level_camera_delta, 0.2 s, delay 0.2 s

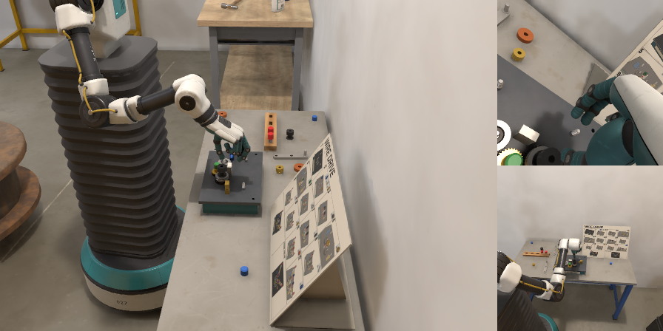R -54 746 1131, 0 100 0, 100 0 -4, 36, tips 15 22 125, 23 72 125, 6 72 125, -10 40 66, -21 39 60. Base. Camera 1696, 0 57 82, 100 0 0

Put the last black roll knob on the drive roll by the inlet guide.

R509499498500500500499t500500500i500500500m500500500r500500500l500500500 B500500500
